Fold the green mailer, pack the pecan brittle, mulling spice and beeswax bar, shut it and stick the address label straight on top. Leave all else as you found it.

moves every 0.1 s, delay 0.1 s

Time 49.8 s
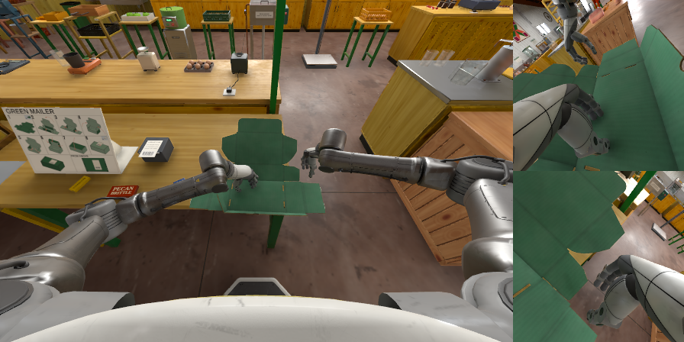C552 R559656373503597476488524596046t514520634i525582635m506582635r489582631e625578302 L488661354500600500411500454044t514480634i525420635m506418635r489418631e393612294 E500552

R478500498e487504511
R479497496e489501510
R486490488502499500500 Li500496501
R494483480503497500500
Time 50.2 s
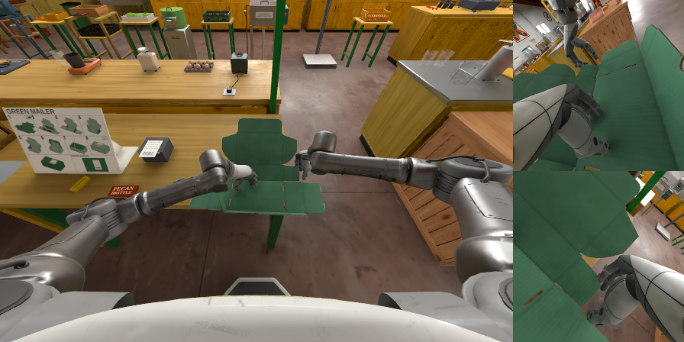C552 R550657371503597476487525596046t514520634i525582635m506582635r489582631e621580305 L488661354500600500411500454045t514480634i525420635m506418635r489418631e393612294 E500552

R498481474503495501500
R496482472502494501500i500498500 Li499495501
R492485472500492500500 Lm500499501
R489487474499489500500i500498500 Lt500500501i499494501
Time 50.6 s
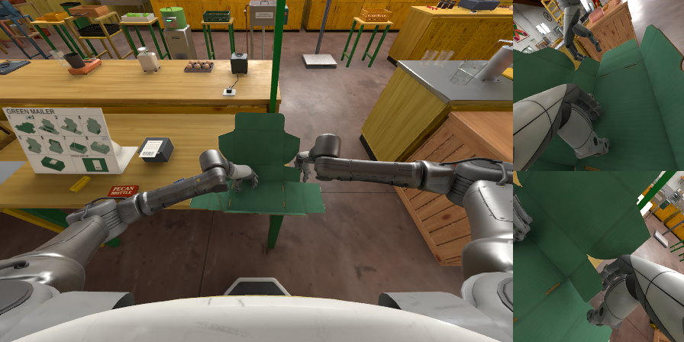C552 R549649362504598481481520596046t514520634i525583635m506582635r489582631e627578300 L488661354500600500411500454045t514480634i525420635m506418635r489418631e393612294 E500552

R484488479499486500500
R482490486499484500500 Lt500501501i500494501
R479491495500482500500 Li500494501
R478492503500482500500i501498500
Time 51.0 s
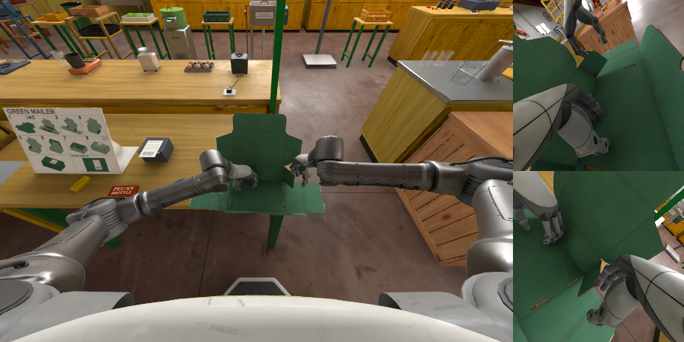C552 R543645354508598481462521590046t514520634i524582635m506582635r489582631e627575302 L488661354500600500411500454045t514479634i524419635m506418635r489418631e393612295 E500552

R478494510500482500500e486489519
R478497515500482500500 Li500493501
R478501518500482500500i500501500
R482501516500484501500 Lt500502500m501500501
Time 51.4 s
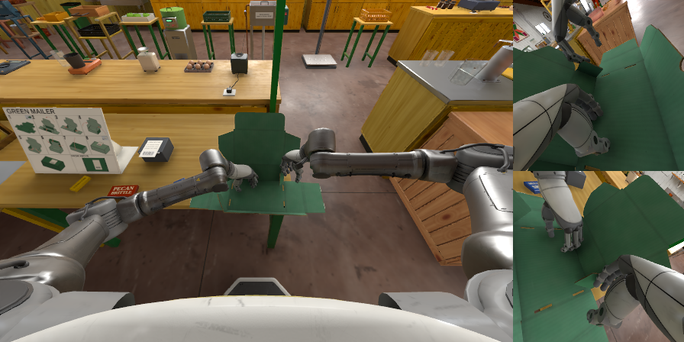C552 R534643359513598484440521577045t514520634i525580635m506582635r489582631e620571310 L488661354500600500411500454045t514479634i524419635m506418635r489418631e393612295 E500552

R501492503504491504500m501500500
R521482487509500508500i500501500
R526480470511505510500 Lt500502500
R518484460510507509500 Li500493500
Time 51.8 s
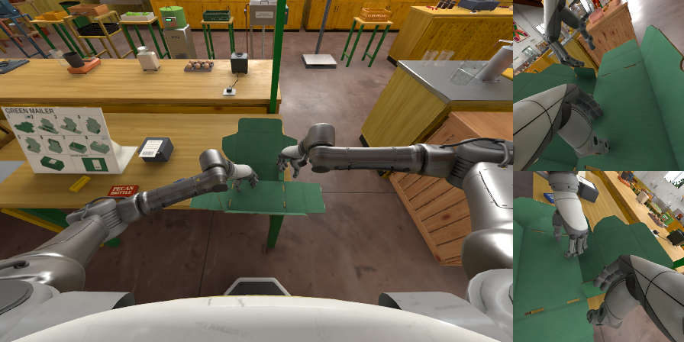C552 R536639358508599493432510572045t514520634i525581635m507582635r489582631e630570301 L488661354500600500411500454046t514480634i525419636m507418635r489418631e393612294 E500552

R508494452508509507500 Lm500499501
R502502448507511505500
R501506445507513505500
R501505448507513505500e509531461 Lm499499500
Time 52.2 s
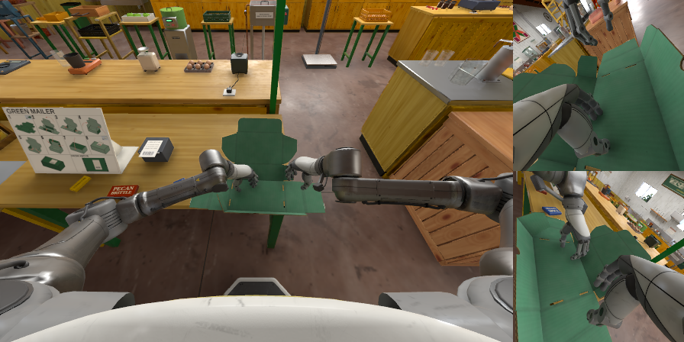C552 R539637340498600505441495581045t514520634i525581635m507582635r489582631e638582283 L488661355500600501411500454047t513481634i525416635m507419635r489418631e393612294 E500552

R500503460505509504500e506503484 Li501497500
R497502474503506503500e503471515 L498509498i501498501m499499501
R498502483502504502500e498444539 Lt500497500i500501500m500501500
R499502484501504502500e490438548 Lt500492499i500504500m500502500
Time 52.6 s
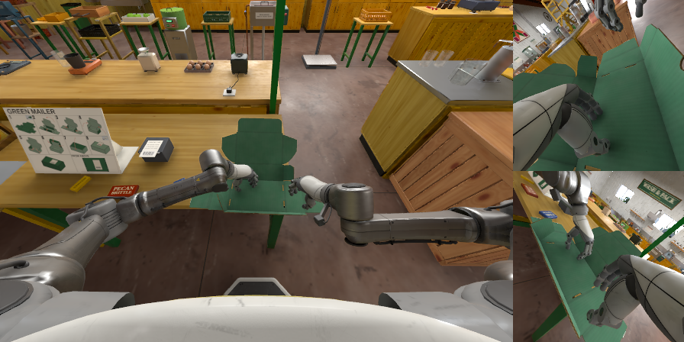C552 R538639325494599513452486586045t514520634i525581635m507582635r489582631e639574286 L488661355500600501411500454047t513481634i525416635m506419635r489418631e393612295 E500552

R502501483501504501500e481442549 Lt501487498i500507499m500503499
R501501482501504501500e470450551 Lt501487498
R502500486501503501500e470459543 Lt500492499i500506500
Re480474526 Lt499500500m500499500
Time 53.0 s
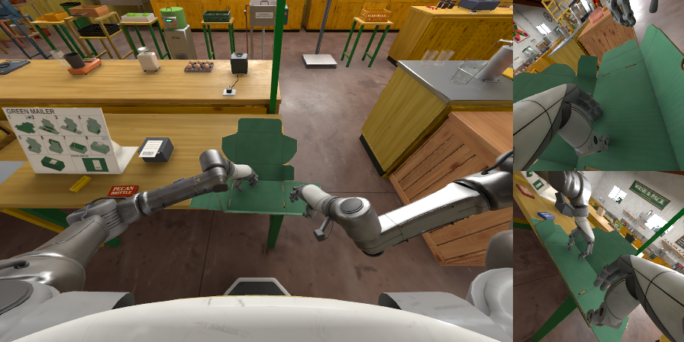C552 R539640318493598516456482588045t514520634i525581635m507582635r489582631e630555304 L488661355500600500411501454036t515471633i525417635m506422634r489418631e393612294 E500552

R500499498499501500500 Lt499503501i500504501
Lt499505501i500503500m500498501
Lt499506501
R499499499 Li500502500
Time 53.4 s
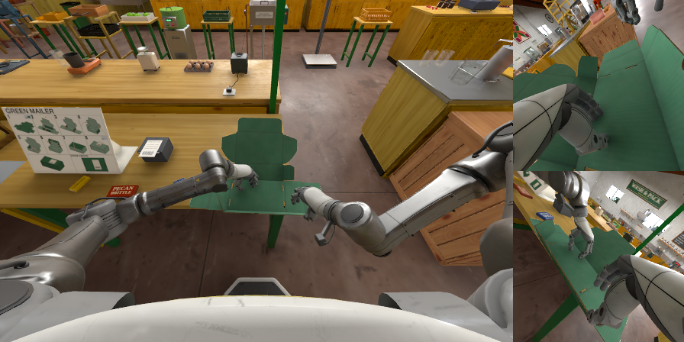C552 R539639318493598516458482589045t514520634i525581635m507582635r489582631e628552306 L488661355501600501411501454036t515471633i525418635m506420635r489418631e393612294 E500552

Lt499507501m500499500
R498499499e497496504
Re495496505 Li500501500
Lt499506501
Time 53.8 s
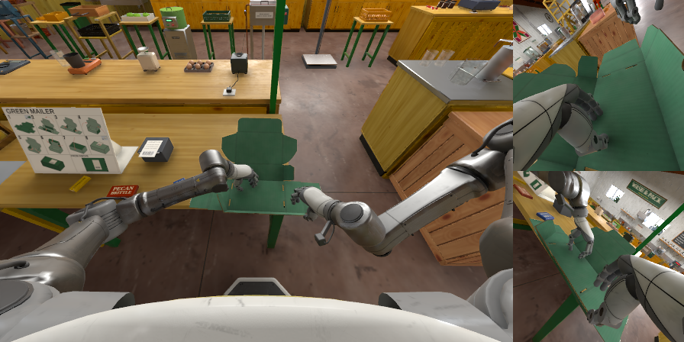C552 R539640318493598516458482589045t514520634i525581635m507582635r489582631e627551307 L488661355501600501411501454038t515473633i524417635m506420635r489418631e393613294 E500552

Lt499506501
hold
R499500500 Lt499507501
R499511500497502499500e502511498
R500523500495504498500e501526495
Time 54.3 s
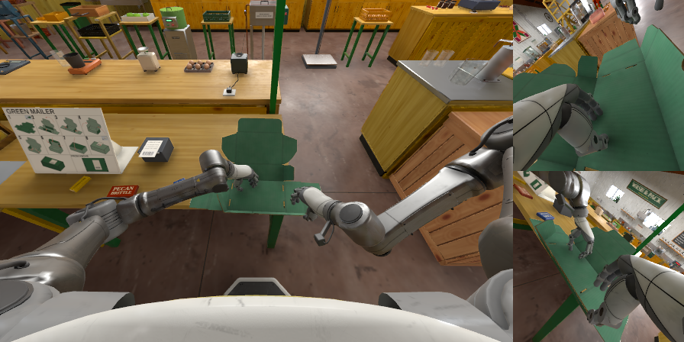C552 R539641318493599515458484589045t514520634i525581635m507582635r489582631e627553307 L488661355501600500411501454039t515473633i524417635m506419635r489418631e393612294 E500552

R501528504493506497500e501527496
R501525509492505497500e496514502
R500517519491504496500
R499507529490503496500 Lm500499501
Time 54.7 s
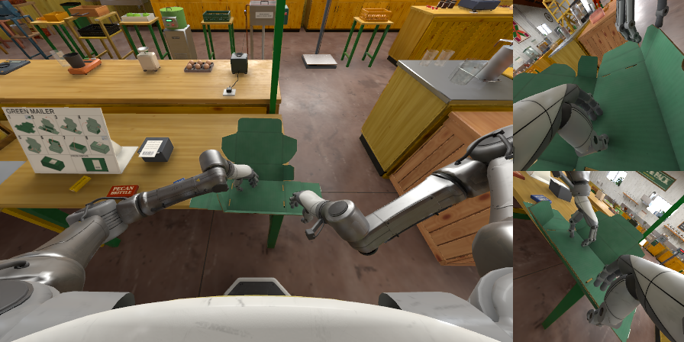C552 R539651321498600503464496593045t514520634i525581635m507582635r489582631e625559308 L488661355500600500411501454039t515473633i524417635m506420635r489418631e393612294 E500552

R497499533492498496500
R493495532495492498500e486474514
R488494529499487499500e486478514
R482494525500484500500t501503500e485481514
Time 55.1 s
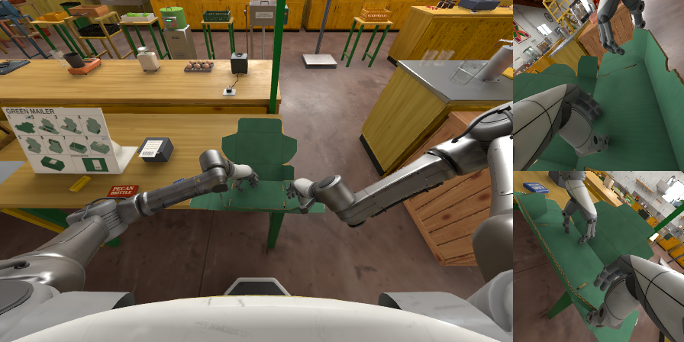C552 R537651334502600495456505590048t513517634i525581635m507582635r489582631e620548314 L488661355500600501411501454039t515474633i524417635m506420635r489418631e393612294 E500552

R476495519500482500500 L496509497499500501500
R471495513500481500500t501504499
R468495505501482500500
R467495498501484500500t501504499
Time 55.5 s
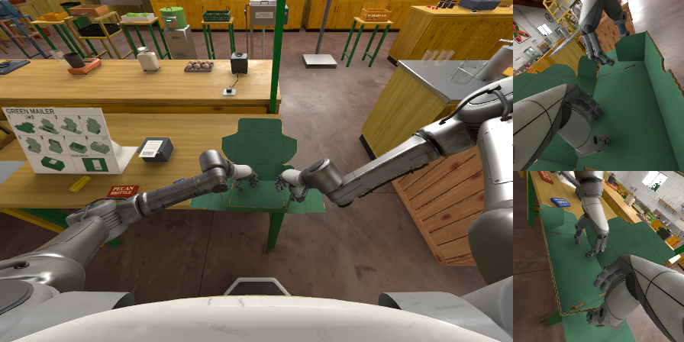C552 R528649340504600495436506577047t513519634i525581635m507582635r489582631e614544318 L488661354501600501411501454040t515474633i524417635m506419635r489418631e393612294 E500552

R468497490500488500500t501504500e475499515
R472498487500491501500e480501512
R495496495502497503500e505502498
R521492506505503505500
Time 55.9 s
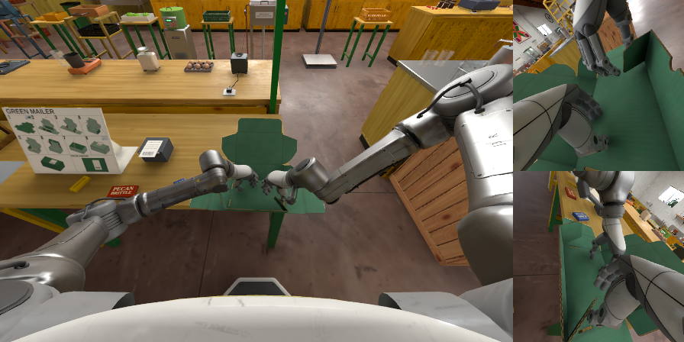C552 R518648337503600498425504566045t514520634i525581635m507582635r489582631e606543323 L488661354501600501411501454040t515473633i524417635m506419635r489418631e393612294 E500552

R533487509507508507500
R530482506509511508500
R525481503510513509500t500499500
R523483499510514509500
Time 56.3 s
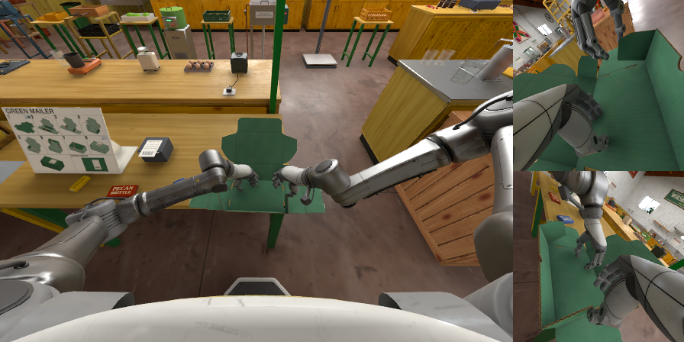C552 R527642340494599508433490574044t514522634i525581635m507582635r489582631e619546314 L488660354501600501411501454040t515474633i524417635m506419635r489418631e392612294 E500552

R524492494510514508500t500498500e529521468
R525501490511514506500
R526510485512514505500
R527515481513514505500
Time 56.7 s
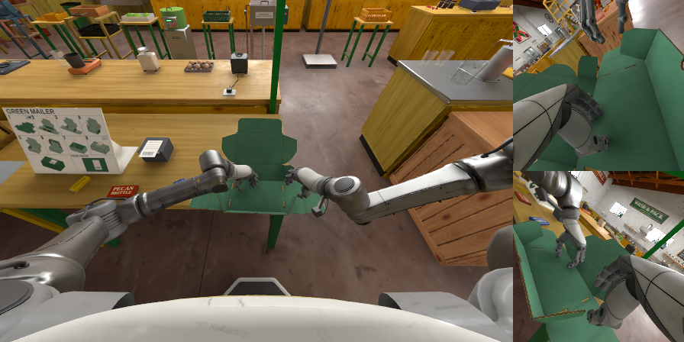C552 R537640338487596525450472582045t514520634i525582635m507582635r489582631e632555301 L488661354501600501411501454040t515474633i524417635m506419635r489418631e393613294 E500552

R528518480513514505500e515535470
R528518480512514505500e510532473
R528518480512514505500e507531474
R528518481512514504500e504532474
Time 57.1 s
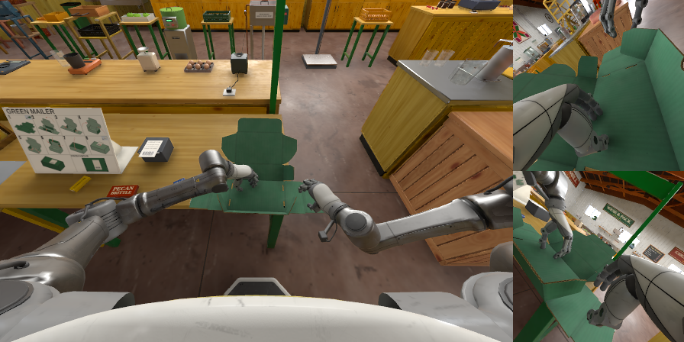C552 R551647330487588546472452583045t514520634i525582635m507582635r489582631e640571285 L488661355501600501411501454040t515474633i524417635m506419635r489418631e393612294 E500552

R527519480512514504500e502532476
R526518481512514504500e500531479
R516512487508509503500
R506505494503504501500
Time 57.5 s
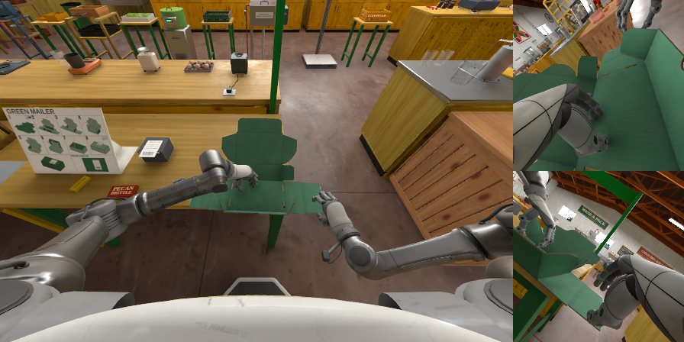C552 R561653324491579561489439578045t514520634i525582635m507582635r489582631e640582277 L488661355501600501411501454040t515474633i524417635m506419635r489418631e393612294 E500552

hold
hold
R501512500503502500500
R503525501506503501500
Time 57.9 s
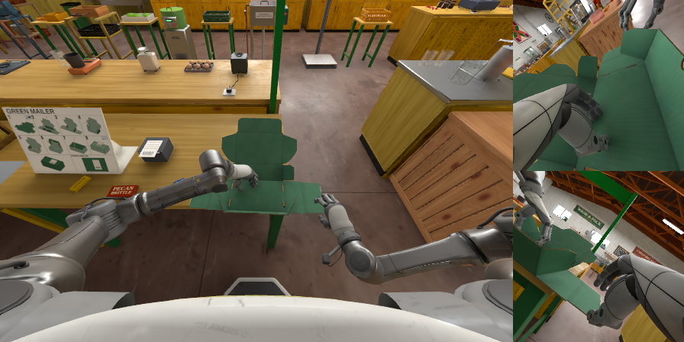C552 R561655324492578562491437577045t514520634i525582635m507582635r489582631e640585276 L488661355501600501411501454040t515474633i524417635m506419635r489418631e393612294 E500552

R503525505505502501500
R502515510503501500500e492510505
R501506516e494502508
R500499518501501500500e497497509
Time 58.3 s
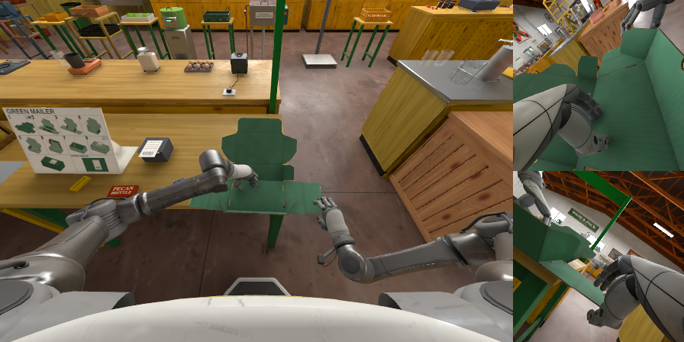C552 R563662328493574567493433574045t514520634i525582635m507582635r489582631e637590277 L488661355501600501411501454040t515474633i524417635m506419635r489418631e393612294 E500552

R501491514
R500484508
R499478504
R496474503
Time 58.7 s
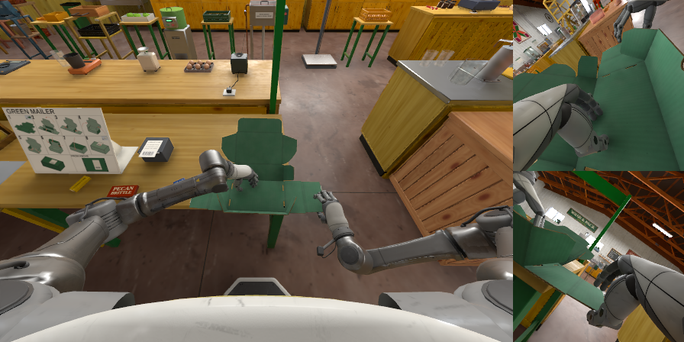C552 R563658332493574567493433574047t513518634i525582635m507582635r489582631e637588279 L488661355501600501411501454040t515474633i524417635m506419635r489418631e393612294 E500552

R494470504500500499500t500502500e505484504
R490466504t500503500e503484507
R486464503t501504500e501487508
R481464501e499492509
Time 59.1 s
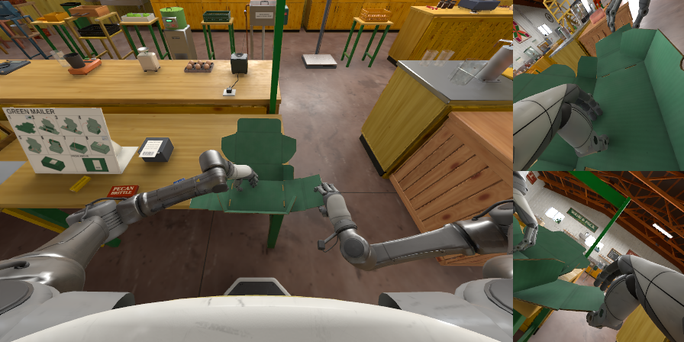C552 R560644334494574566493433574048t513517634i525582635m507582635r489582631e639581280 L488661355501600501411501454040t515474633i524417635m506419635r489418631e393613294 E500552

R476466501t501505500e494499512
R471469501t501505500e490505516
R468472501e485511518
R471478501e484512518
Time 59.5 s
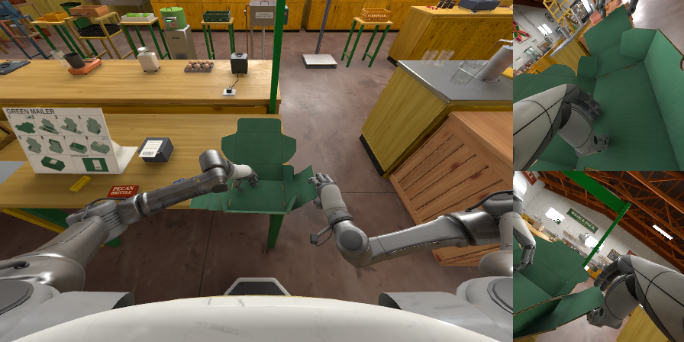C552 R549631334494574566493433574045t514520634i525582635m507582635r489582631e635582286 L488661355501600501411501454040t515474633i524417635m506419635r489418631e393613294 E500552

R493496500e496503504
R517516499e511493488
R531527497e517489480
R531531496501500501500e514493481
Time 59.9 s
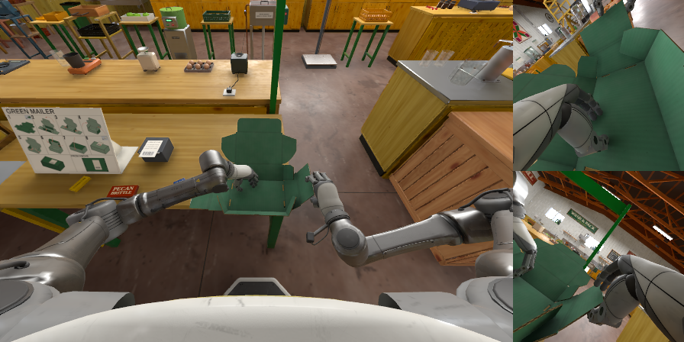C552 R552635334494574567493433574043t514523634i525582635m507582635r489582631e637582284 L488661355501600501411501454040t515474633i524417635m506419635r489418631e393613294 E500552

R526535494502500500500e508501485
R521535493503500500500t500499500e502508489
R512523495t500498500
R504508498t500497500
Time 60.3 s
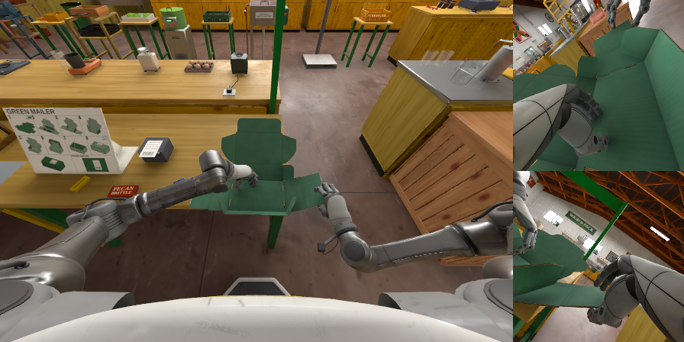C552 R561648332493572569493430571044t514522634i525582635m507582635r489582631e639583279 L488661355501600501411501454040t515474633i524417635m506419635r489418631e393613294 E500552

hold
hold
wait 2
R499500500
hold
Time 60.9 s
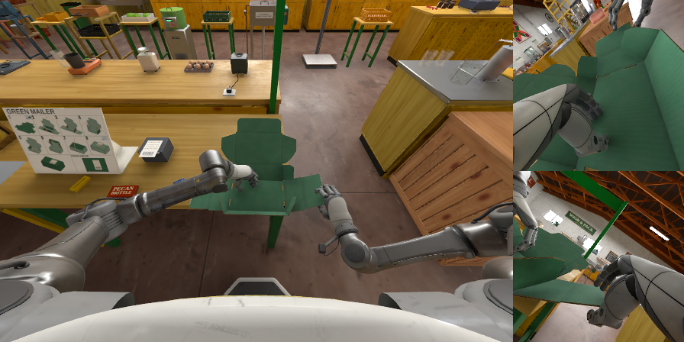C552 R562648332493572569493431572046t514520634i525582635m507582635r489582631e639583279 L488661355501600501411501454040t515474633i524417635m506419635r489418631e393613294 E500552

R499499500
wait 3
R500500483503503506500t499497500i500504500m500503500r500503500
R502500466505507511500t499493500i500507500m500507500r500507500
R502500456505508514500t498490500i500510500m500510500r500510500e499525476
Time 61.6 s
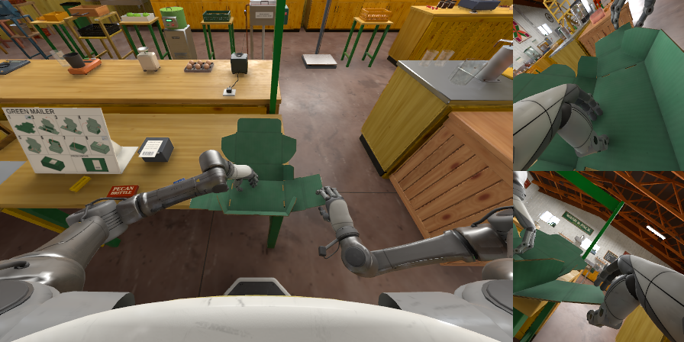C552 R562648325491569572502428570052t513517634i525585635m507585635r489586631e640587274 L488661355501600501411501454040t515474633i524417635m506419635r489418631e393613294 E500552

R501501458505508515500t499491500i500508500m500508500r500509500
R498506466506507515500r500505500e495529474
R495513475506506515500e492532471
R490521487505504516500e488534471
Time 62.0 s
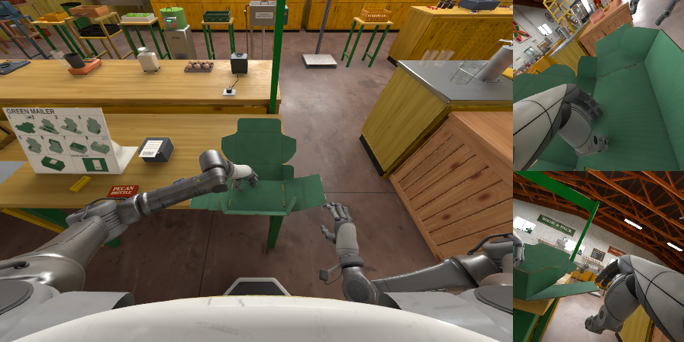C552 R562649313486562577522426564068t512508634i525593635m507593635r489594631e639595267 L488661355501600501411501454040t515474633i524417635m506419635r489418631e393613294 E500552

R487528496505503516500e484534477
R486531501505502516500e479533487
R486529502505502515500e479530490
R491519501503501510500e486519492
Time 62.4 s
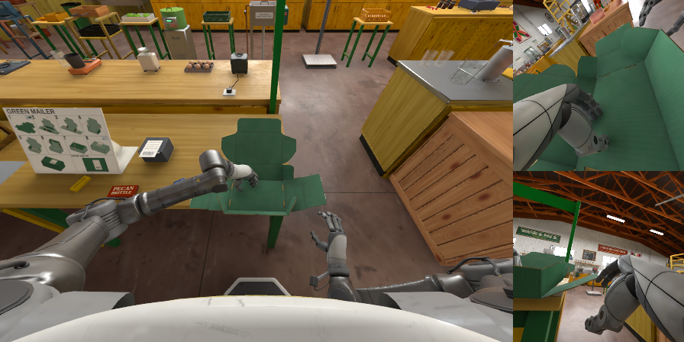C552 R557660311475551582541429557069t512508634i525593635m507593635r489594631e632609257 L488661355501600501411501454040t515474633i524417635m506419635r489418631e393613294 E500552

R496507500
hold
hold
R499501510500500504500
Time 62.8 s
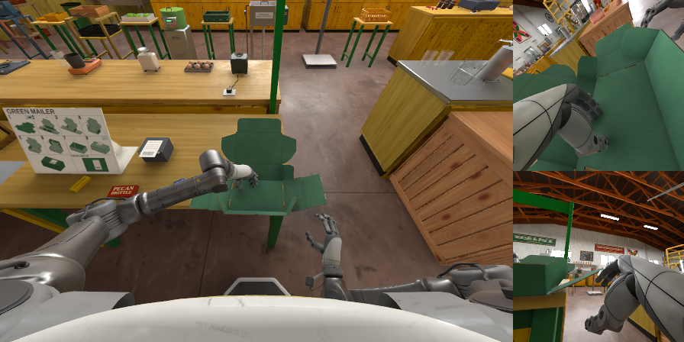C552 R555664312473548583546430555069t512508634i525593635m507593635r489594631e629614255 L488661355501600501411501454040t515474633i524417635m506419635r489418631e393613294 E500552

R499501521500499508500
R498498526500499509500
R496493523499499507500
R491483513497498505500
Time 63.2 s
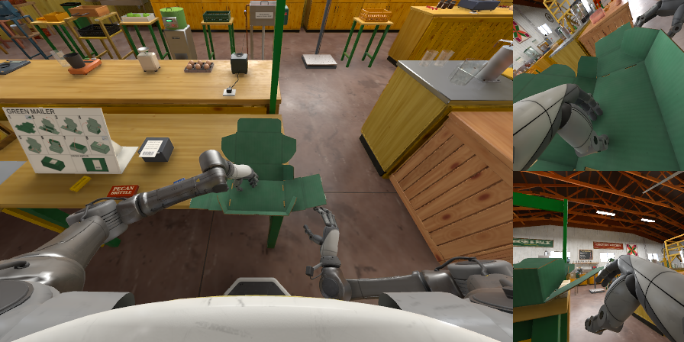C552 R554663321467545583553436556069t512508634i525593635m507593635r489594631e629613259 L488661355501600501411501454040t515474633i524417635m506419635r489418631e393613294 E500552

R486474504495496504500e508486510
R483469498493494503500e510484510
R481469497493494502500i500501500e509485510
R479471496492493498500
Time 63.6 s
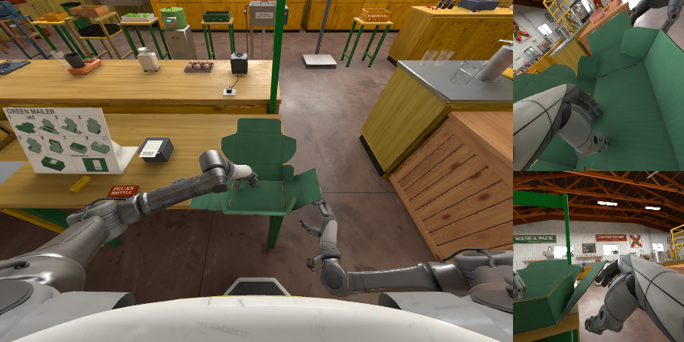C552 R549653321460550577552443564069t512508634i525593636m507593635r489594631e631609262 L488661355501600501411501454040t515474633i524417635m506419635r489418631e393612294 E500552

R476473497491492493500
R474479498492493492500
R473484499494495494500e492504514
R476489501497497497500e488508514
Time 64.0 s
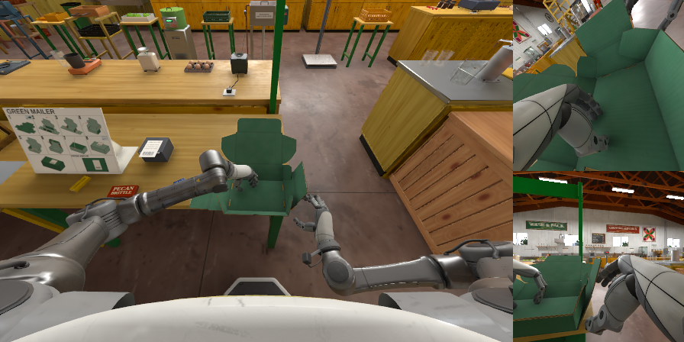C552 R538644320458563565540448576069t512508634i524593636m507593635r489594631e632606267 L488661355501600501411501454040t515474633i524417635m506419635r489418631e393613294 E500552

R480492504500499499500i501501500
R487496508503501501500i501502500
R491500512505503503500
R493502514506504505500
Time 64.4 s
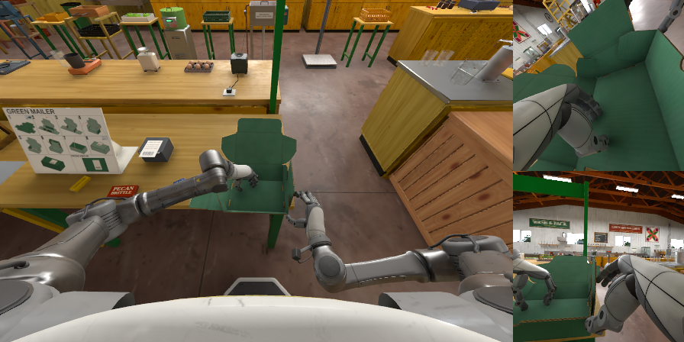C552 R532642323458561567541447574069t512508634i525593636m507593635r489594631e627610271 L488661355501600501411501454040t515474633i524417635m506420635r489418631e393612294 E500552

R494502514506505505500t500501500
R495502513506505506500
R497503512506505507500
R497502508e492506504
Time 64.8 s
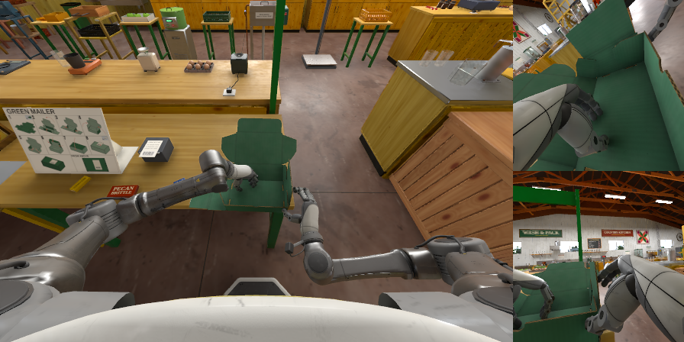C552 R530642328458552575551445567069t512508634i525594636m507593635r489594631e622615271 L488661355501600501411501454040t515474633i524417635m506420635r489418631e393612294 E500552

R498501504502501502500
hold
hold
R495502501500501501500
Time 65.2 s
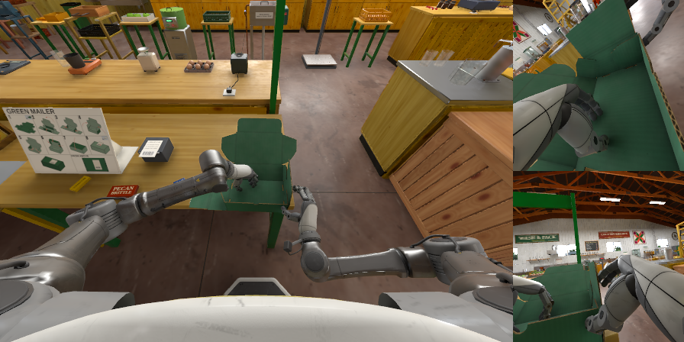C552 R530642329457550576552445565068t512509634i525594636m507593635r489594631e621615272 L488661355501600501411501454040t515474633i524418635m506420635r489418631e393612294 E500552

R491503502500501502500t500499500
R489503502500501501500
R490503502500501498500
R489504501500500494500
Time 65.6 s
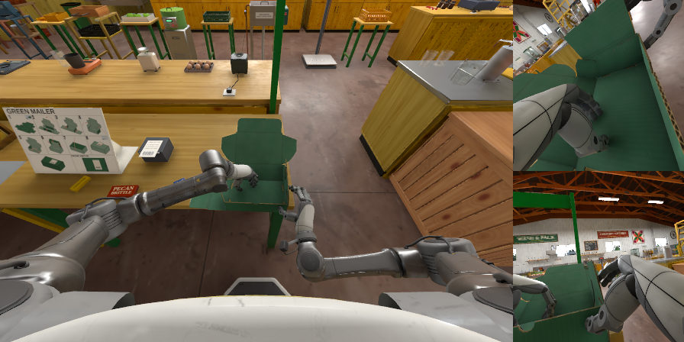C552 R527643330458550576553445565070t512508634i525595635m507593635r489594631e618618272 L488661355501600501411501454040t515474633i524417635m506420635r489418631e393612294 E500552

R489504502500500490500i500499500
R489505502500500489500e488505509
R491507501499500489500t500499500i500497500e489503509
R494508502499500488500
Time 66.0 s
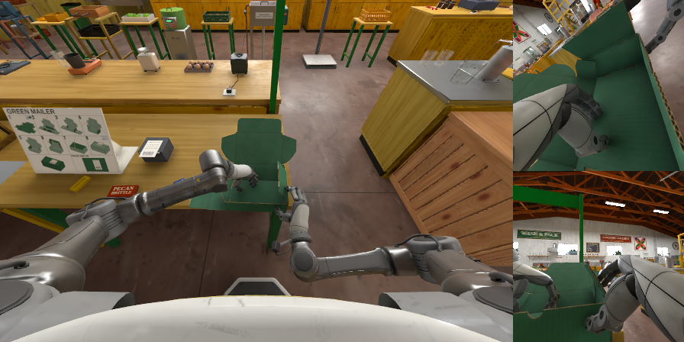C552 R524645330466555576545438565069t512509634i524597635m507593635r489594631e614620274 L488661355501600501411501454040t515475633i524418635m506420635r489418631e393612294 E500552

R496508502499500488500i501496500
R499506501i501495500
R500505501t500498500m499500500
Ri500494500
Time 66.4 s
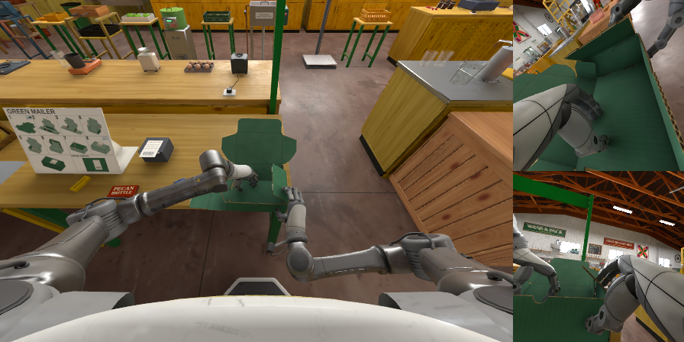C552 R524647330472558576539434565071t512508634i526596635m507594635r489594631e613621275 L488661355501600501411501454040t515474633i524417635m506420635r489418631e393613294 E500552

Ri499494501
Ri499494501
Ri499493501
R500503501499500499500
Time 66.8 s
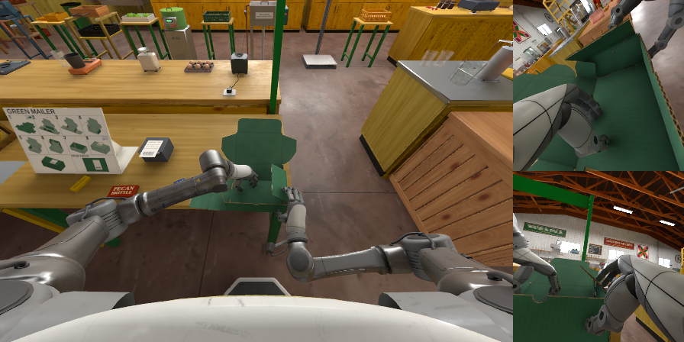C552 R524647330471558576538434565071t512507634i526595635m506594635r489594631e613621275 L488661355501600501411501454040t515474633i524417635m506420635r489418631e393613294 E500552

L497506498
Rt500500501i499493500 L497501498
L499490499499498501500
Rt500501500m500499500 L502472504500494501500
